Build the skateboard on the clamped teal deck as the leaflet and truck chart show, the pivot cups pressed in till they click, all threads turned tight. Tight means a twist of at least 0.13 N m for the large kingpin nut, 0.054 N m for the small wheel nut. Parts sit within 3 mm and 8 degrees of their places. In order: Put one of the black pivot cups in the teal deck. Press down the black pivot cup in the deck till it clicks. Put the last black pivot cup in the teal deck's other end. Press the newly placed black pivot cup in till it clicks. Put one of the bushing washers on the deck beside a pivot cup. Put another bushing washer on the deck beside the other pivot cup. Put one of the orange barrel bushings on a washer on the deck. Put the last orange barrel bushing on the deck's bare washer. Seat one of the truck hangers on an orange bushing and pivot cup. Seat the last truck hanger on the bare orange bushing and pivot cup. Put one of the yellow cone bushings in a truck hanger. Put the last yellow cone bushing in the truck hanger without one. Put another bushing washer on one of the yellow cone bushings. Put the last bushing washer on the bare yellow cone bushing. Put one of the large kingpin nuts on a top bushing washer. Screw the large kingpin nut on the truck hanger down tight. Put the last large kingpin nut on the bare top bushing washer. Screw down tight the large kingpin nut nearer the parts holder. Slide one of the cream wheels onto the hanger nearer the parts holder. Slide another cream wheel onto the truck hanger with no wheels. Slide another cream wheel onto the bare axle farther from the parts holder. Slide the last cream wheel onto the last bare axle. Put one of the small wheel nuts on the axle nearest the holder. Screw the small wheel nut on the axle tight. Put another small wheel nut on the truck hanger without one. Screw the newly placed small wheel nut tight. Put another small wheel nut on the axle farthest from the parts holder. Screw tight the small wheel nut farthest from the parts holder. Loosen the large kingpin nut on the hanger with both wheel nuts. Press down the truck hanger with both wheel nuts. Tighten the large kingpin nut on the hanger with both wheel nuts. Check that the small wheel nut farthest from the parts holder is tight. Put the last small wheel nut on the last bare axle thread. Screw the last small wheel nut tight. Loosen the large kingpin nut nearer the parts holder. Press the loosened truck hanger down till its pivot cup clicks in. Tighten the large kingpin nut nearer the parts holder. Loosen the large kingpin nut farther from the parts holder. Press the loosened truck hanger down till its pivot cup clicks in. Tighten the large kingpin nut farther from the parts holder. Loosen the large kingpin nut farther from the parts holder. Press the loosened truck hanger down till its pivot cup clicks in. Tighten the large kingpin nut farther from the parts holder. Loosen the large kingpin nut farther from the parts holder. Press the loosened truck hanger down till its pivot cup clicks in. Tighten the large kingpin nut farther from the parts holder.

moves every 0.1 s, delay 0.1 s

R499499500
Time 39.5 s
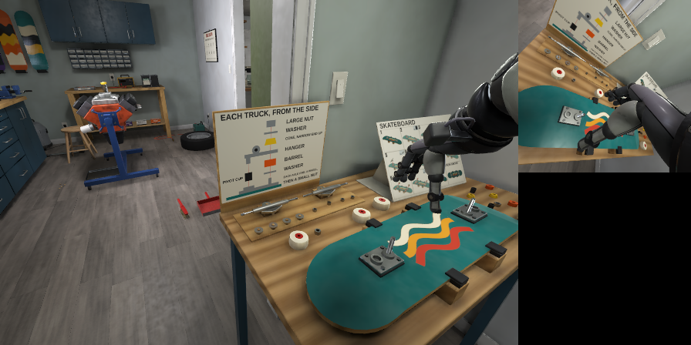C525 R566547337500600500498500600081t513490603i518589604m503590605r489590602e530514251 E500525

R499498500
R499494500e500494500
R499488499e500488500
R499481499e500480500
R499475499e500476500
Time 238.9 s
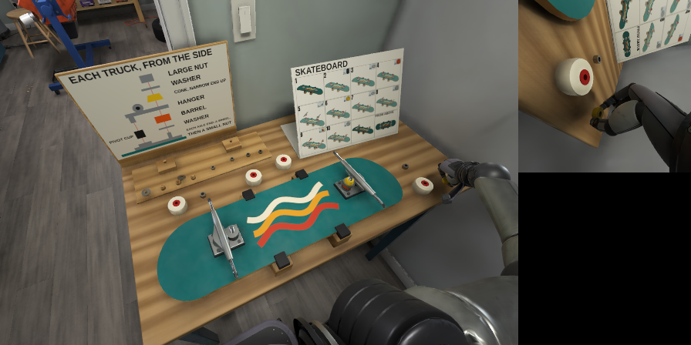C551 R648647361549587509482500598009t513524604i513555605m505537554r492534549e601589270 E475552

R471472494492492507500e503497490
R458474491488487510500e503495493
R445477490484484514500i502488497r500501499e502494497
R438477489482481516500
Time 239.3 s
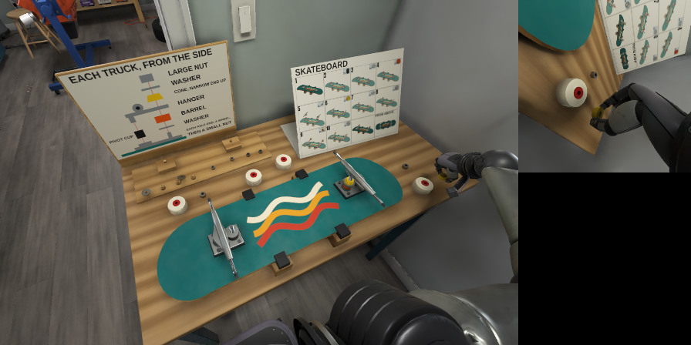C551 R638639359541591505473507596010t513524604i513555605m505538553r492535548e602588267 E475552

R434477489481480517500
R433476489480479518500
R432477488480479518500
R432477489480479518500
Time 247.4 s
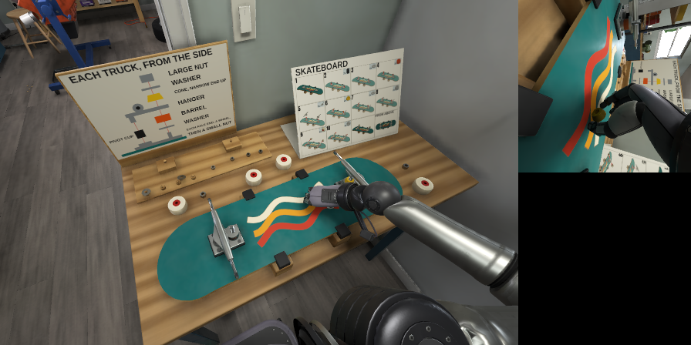C551 R540640338504585552400500509017t513518605i513559606m505536562r492534555e604586256 E475552

Rt500505500i500493500
Rt500505500i500493500
Rt500503499i500495499
Rt501507498i502491497m500500498r500500498
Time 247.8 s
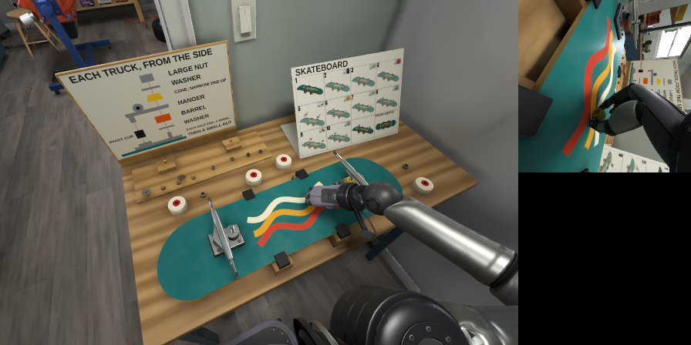C551 R540640338504585552400500509011t513522605i513554606m505536562r492534555e604586256 E475552

R499499500t501511497i502489496m500500497
R499494500t501512497r500500497
R499487500t501514496i501489496m500500497
R499481500i501488496m500500497r500500498
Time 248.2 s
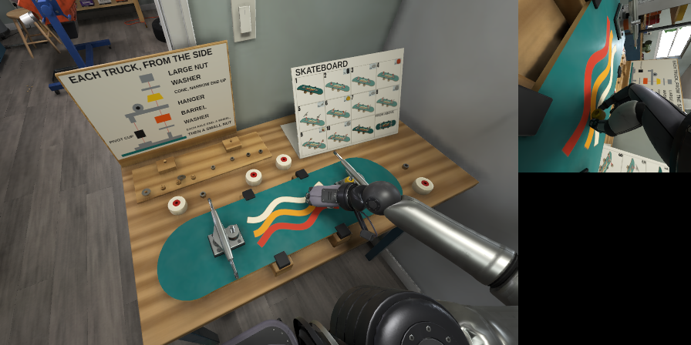C551 R540639338504585552400500509010t513522605i513552606m505536560r492534553e604586256 E475552

R498478499i502488496r500500498
R498483500i502487496m500500497r500500498
R499490500t501513497r500500498
Rm500500497r500500498
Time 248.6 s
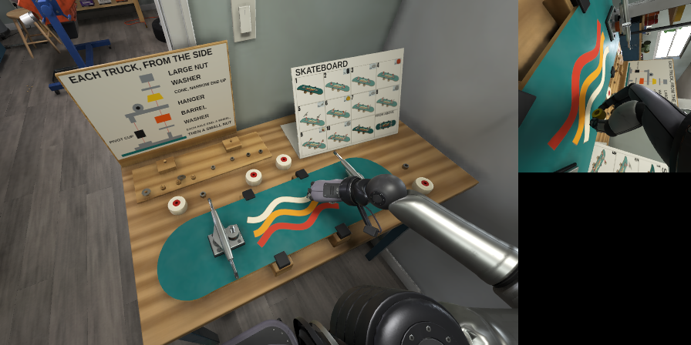C551 R540633337504585552400500509009t513523604i513552606m505537557r492534551e604586255 E475552

hold
Rr500501498
hold
R493497498495502503500m500501499
R482494494486507510500
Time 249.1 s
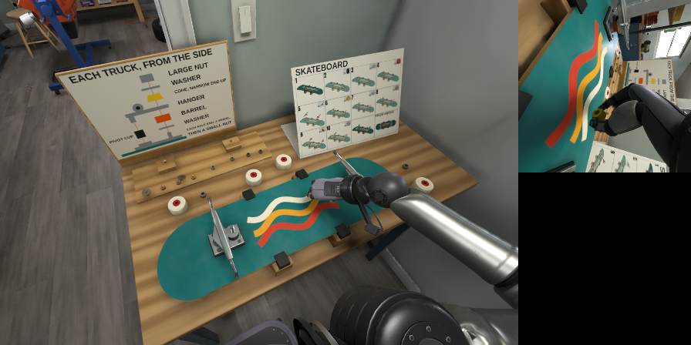C551 R540632338504585552400500509009t513523605i513552606m506537554r492535548e604586255 E475552

R472491491477510516500r499501499
R467490488472512519500
R466489488470513520500
R466490487470513521500
